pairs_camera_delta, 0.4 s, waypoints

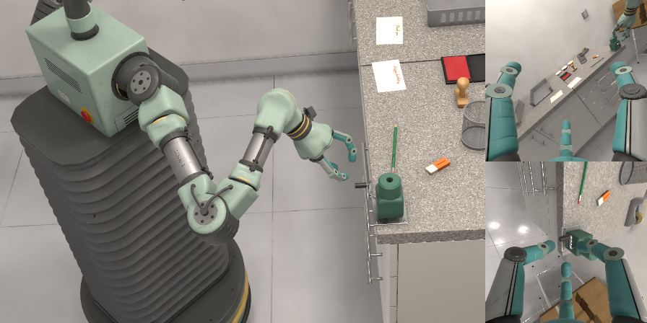R 231 11 1874, 66 54 52, 64 -4 -77, 39, tips 0 -28 147, 24 14 146, -24 14 146. L -125 -494 2165, 91 27 -32, -41 74 -54, 142, tips 0 82 147, 71 -41 147, -71 -41 147. Camera 2384, -13 -68 -72

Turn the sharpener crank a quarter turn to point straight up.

R: position x=+37 y=+39 z=+30 rotation rx=-0.3 ry=+0.1 rz=+0.6 grip=+1 thumb thumb_x=+0 thumb_y=+0 thumb_z=+0 index index_x=+0 index_y=+0 index_z=+0 middle middle_x=+0 middle_y=+0 middle_z=+0 | L: position x=+0 y=+0 z=+0 rotation rx=+0.0 ry=+0.1 rz=+0.0
